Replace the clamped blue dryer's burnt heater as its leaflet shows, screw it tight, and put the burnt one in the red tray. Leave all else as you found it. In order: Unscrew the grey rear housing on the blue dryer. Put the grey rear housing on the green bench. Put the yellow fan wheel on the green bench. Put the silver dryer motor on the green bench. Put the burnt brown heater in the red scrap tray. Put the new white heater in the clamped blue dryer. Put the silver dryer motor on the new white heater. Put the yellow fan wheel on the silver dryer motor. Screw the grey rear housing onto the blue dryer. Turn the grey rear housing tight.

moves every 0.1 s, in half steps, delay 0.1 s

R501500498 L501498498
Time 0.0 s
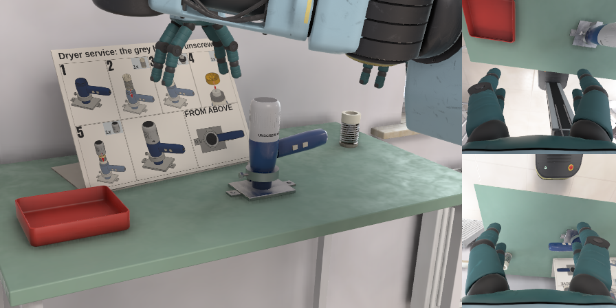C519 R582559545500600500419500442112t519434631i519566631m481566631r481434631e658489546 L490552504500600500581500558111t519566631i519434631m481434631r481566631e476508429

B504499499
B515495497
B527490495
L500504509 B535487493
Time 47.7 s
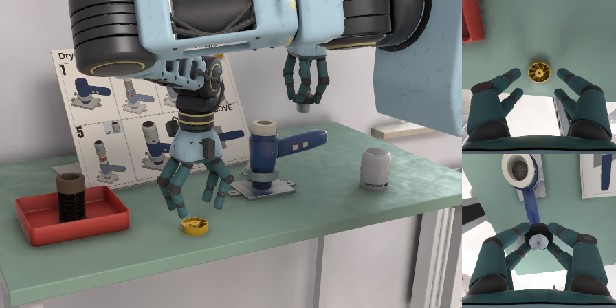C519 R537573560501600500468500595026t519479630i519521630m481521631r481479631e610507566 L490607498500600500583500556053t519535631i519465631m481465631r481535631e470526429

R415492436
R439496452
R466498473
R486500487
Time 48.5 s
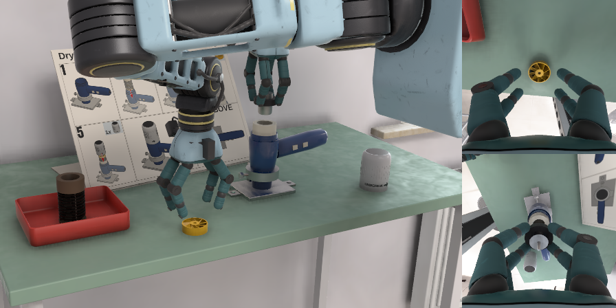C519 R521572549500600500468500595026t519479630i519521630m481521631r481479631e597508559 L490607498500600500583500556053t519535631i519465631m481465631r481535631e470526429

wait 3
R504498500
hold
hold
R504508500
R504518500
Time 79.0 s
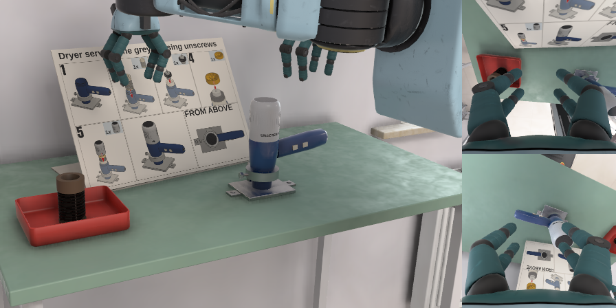C519 R544558552498600501433499426068t519458631i519542631m481542631r481458631e619485562 L459562542500600500583500556051t519534631i519467631m481467631r481533631e476513467

R571488509
R542492504
hold
hold
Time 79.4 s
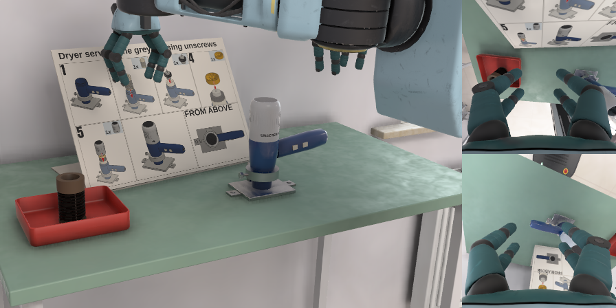C519 R558556554498600500433499426068t519458631i519542631m481542631r481458631e633484563 L459561542500600500583500556051t519534631i519467631m481467631r481533631e476513467

hold
hold
hold
hold
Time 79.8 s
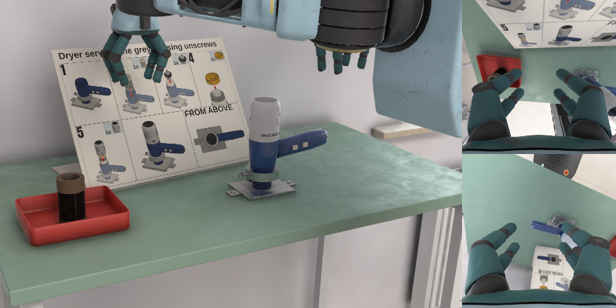C519 R558555554499600500433500426068t519458631i519542631m481542631r481458631e633484563 L459562542500600500583500556051t519534631i519467631m481467631r481533631e476513467

hold
hold
hold
hold
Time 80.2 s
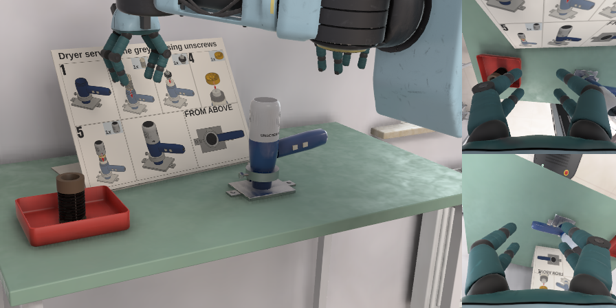C519 R558555554499600500433500426068t519458631i519542631m481542631r481458631e633484563 L459562542500600500583500556051t519534631i519467631m481467631r481533631e476513467

hold
hold
hold
hold
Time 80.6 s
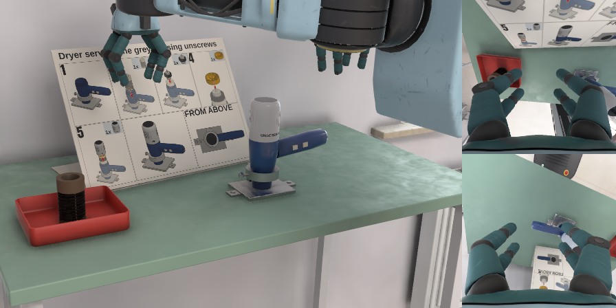C519 R558555554499600500433500425068t519458631i519542631m481542631r481458631e633484563 L459562542500600500583500556051t519534631i519467631m481467631r481533631e476513467

done
